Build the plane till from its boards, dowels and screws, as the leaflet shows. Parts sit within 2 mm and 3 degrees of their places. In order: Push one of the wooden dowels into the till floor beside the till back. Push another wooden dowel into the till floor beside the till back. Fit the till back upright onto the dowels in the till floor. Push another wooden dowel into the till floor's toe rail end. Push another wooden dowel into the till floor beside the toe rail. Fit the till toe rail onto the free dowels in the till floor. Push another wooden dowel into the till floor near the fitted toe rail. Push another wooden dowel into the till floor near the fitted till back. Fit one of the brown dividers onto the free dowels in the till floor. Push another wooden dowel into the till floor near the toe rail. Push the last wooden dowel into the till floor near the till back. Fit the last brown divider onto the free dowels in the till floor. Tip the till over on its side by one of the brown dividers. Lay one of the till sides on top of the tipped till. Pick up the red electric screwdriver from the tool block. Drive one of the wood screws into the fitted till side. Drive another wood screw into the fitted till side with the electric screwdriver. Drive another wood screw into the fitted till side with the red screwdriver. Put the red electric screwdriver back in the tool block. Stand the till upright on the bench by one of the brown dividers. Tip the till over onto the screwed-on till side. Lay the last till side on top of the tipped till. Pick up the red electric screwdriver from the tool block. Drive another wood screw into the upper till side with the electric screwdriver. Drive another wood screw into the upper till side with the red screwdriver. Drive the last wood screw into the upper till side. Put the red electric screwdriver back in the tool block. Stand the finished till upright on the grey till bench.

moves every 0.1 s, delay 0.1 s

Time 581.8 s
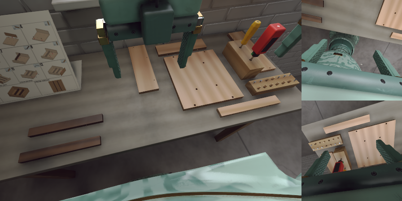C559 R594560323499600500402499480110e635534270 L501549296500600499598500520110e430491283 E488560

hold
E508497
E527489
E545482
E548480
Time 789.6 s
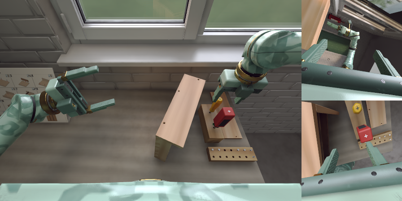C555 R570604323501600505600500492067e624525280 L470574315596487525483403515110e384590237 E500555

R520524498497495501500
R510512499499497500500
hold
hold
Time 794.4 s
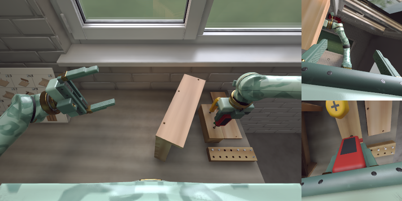C555 R578635322499600501600501501042e624542280 L470574315596487525483403515110e384590237 E500555

R500461499
R499459493500498500500
R497460484500495500500
R493470470500491499500
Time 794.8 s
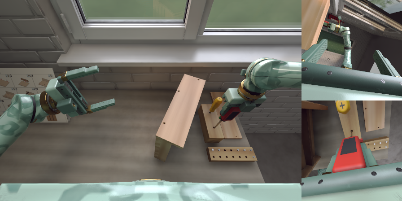C555 R578619321499600501600501503042e628536276 L470574315596487525483403515110e384590237 E500555

R490485458500487499500
R490508455500486499500e507504486
R492527459499488500500
R494531471499492500500
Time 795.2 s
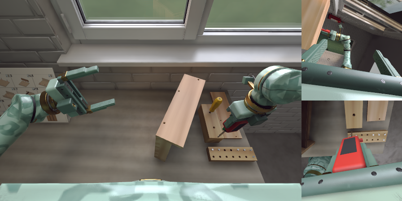C555 R575617305501600502598499520042e632535269 L470574315596487525483403515110e384590237 E500555

R496523483500495500500
R498512492
hold
R500499499
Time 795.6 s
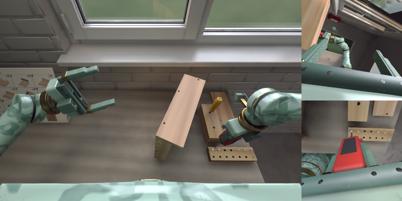C555 R574626298501600501596499526042e632539268 L470574315596487525483403515110e384590237 E500555

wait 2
R500501500
R500504501
R499507501e499508501
R499507501
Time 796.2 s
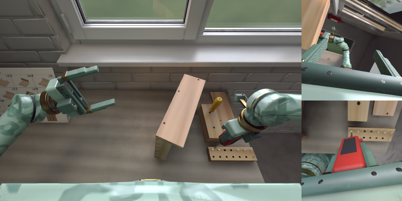C555 R574627298501600501596499526042e632540269 L470574315596487525483403515110e384590237 E500555

R500506500499500501500
R500503500
R500501499500500500500
hold
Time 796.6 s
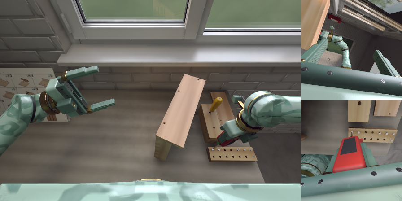C555 R573630299500600500596500526042e632542269 L470574315596487525483403515110e384590237 E500555

hold
hold
R499500500
R499502500
R500504500
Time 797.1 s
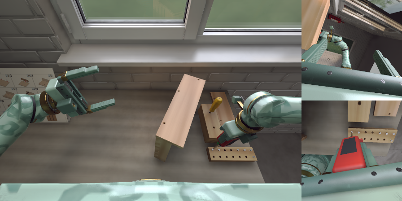C555 R573630298500600501596500527042e631542269 L470574315596487525483403515110e384590237 E500555

R500505500
R500505499
R500505500
hold
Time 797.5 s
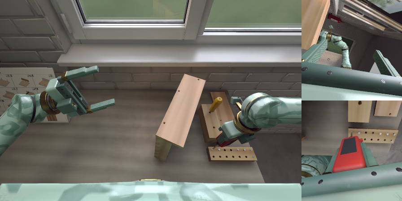C555 R573632299501600501596499527042e631543270 L470574315596487525483403515110e384590237 E500555

hold
hold
hold
R501502500
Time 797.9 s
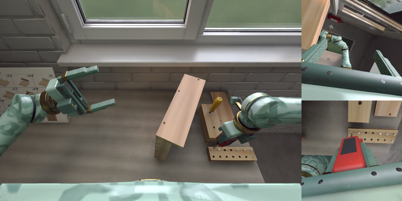C555 R573632299501600501596499527042e631543271 L470574315596487525483403515110e384590237 E500555

R500500500
R500495499500501500500
R500490499
R500486500
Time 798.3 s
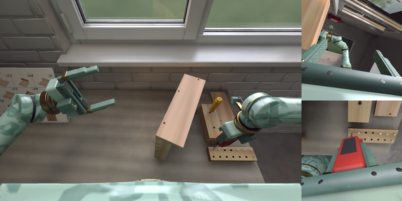C555 R573631298501600501596499526042e631543270 L470574315596487525483403515110e384590237 E500555

R500485500
R500484500
R500484500
R499486500
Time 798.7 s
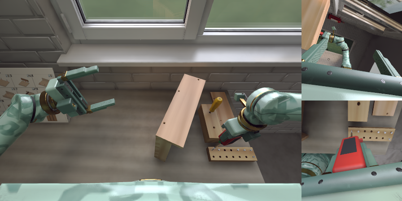C555 R573626298501600501597499526042e632540268 L470574315596487525483403515110e384590237 E500555

R499488500
R500493499
hold
hold
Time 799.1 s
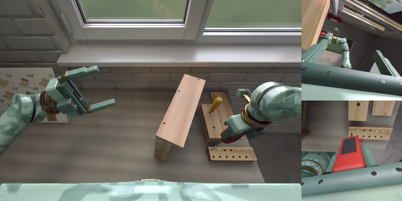C555 R573621298501600501597499526042e633539267 L470574315596487525483403515110e384590237 E500555

hold
R499493501
R499484501
R499471502
R499460504
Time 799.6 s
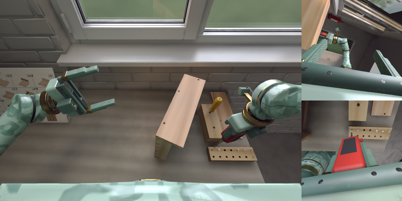C555 R573618299501600501597499526042e633538266 L470574315596487525483403515110e384590237 E500555

R497450507
R495443509
R491439511e495472506
R487438514e490468513
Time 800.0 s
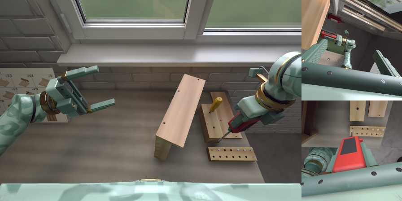C555 R572599301500600501597499526042e634531264 L470574315596487525483403515110e384590237 E500555

R482441518e485465519
R476443522e479463524
R470448525e473464528
R465455528e468465529
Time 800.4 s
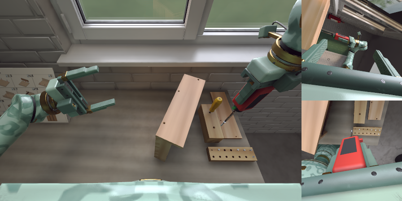C555 R565574308501600501597499526042e628517272 L470574315596487525483403515110e384590237 E500555

R462464530
R461472530
R461481529
R462488528501500501500
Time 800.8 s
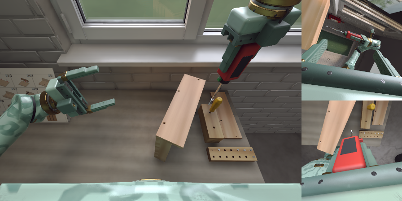C555 R549558320501600500597499526042e613504284 L470574315596487525483403515110e384590237 E500555

R463494527
R465497525
R471500520
R481500514
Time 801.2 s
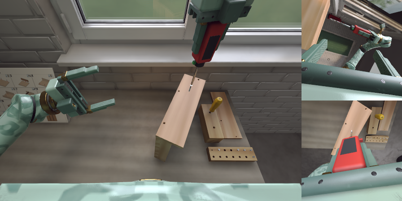C555 R533555331500600500597500526042e596501295 L470574315596487525483403515110e384590237 E500555

R492500507
hold
hold
R500499500
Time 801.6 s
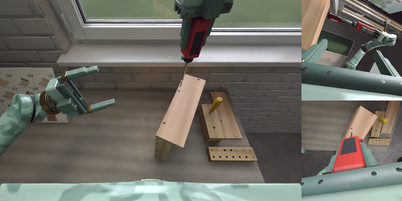C555 R528555335500600501597500526042e591502298 L470574315596487525483403515110e384590237 E500555

hold
hold
R500502499
R500505499e500500500
